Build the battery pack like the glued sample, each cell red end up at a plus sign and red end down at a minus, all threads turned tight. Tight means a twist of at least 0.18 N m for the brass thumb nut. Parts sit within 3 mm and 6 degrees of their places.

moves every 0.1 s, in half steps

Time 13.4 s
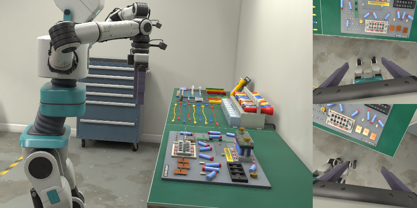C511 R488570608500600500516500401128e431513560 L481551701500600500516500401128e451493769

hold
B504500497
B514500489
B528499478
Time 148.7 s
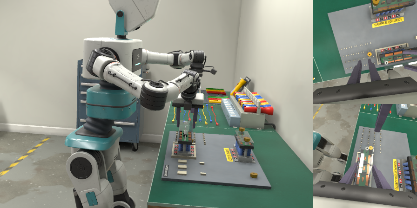C511 R539608675503587550600500494057e503559575 L550601718500600500488500401025e530545790

hold
R500508500
R500514502
R500516502
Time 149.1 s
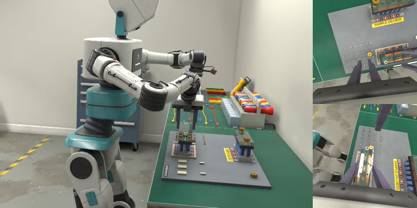C511 R539610675503587550600500494057e502560575 L550601718500600500488500401025e530545790

R500518500
R500518500
R500518500
R500518500
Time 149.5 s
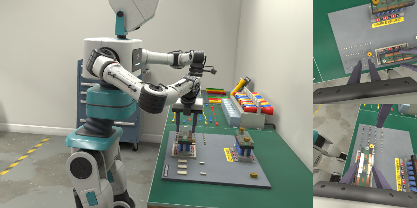C511 R539614675503587550600500494057e502561575 L550601718500600500488500401025e530545790

R500514500500500502511
R500506500
R500502500
hold
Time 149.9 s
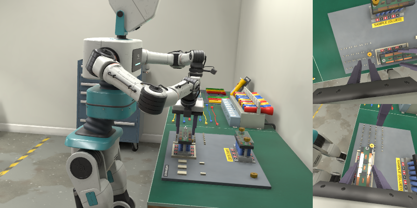C511 R539616675502587550600501494065e502562576 L550601718500600500488500401025e530545790

hold
hold
R500496500 L500506496500500500514
R500480500e504484496 L496528480
R502464496498498498470 L495554466
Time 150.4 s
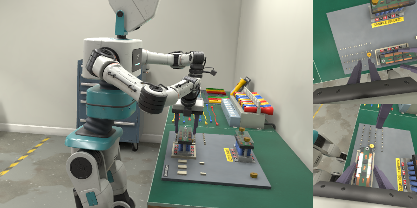C511 R539614675502587550600501494068e502561575 L550603716500600500488500401025e531546788

R516460479494492496500 L496574468
R535466459488484495500 L496584478
R554478440483476493500 L499588486
R567488427479472492500 L499582492
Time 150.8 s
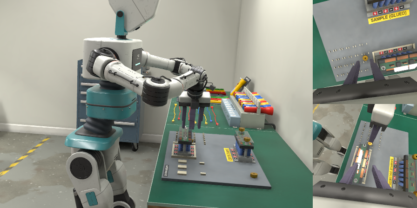C511 R544607669501590544600497503057e505555576 L549619711500600500488500401039e532555784

R572498418479472490500 L500550498
R572502418479472488500
R572506418477470490500 L500500500
R574508418477470490500
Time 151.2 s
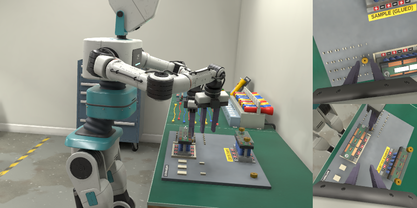C511 R562607648499596527595492529038e508550579 L549628710500600500488500401039e531558783

R574510418479472488500e517478517
R572514416479472488500e515482517
R572516418477472488500e518488523
R574520420477472488500e520490527
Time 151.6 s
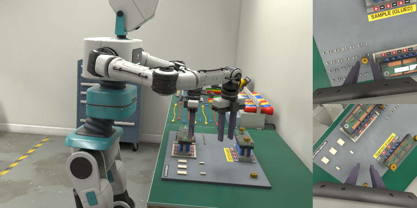C511 R578610630503599512586492550038e512546583 L549628710500600500488500401039e531558783

R574524420477470488500e520494529
R572530420477470488500e518498529
R570538424479472488500 Le502494500
R567548431479472488500
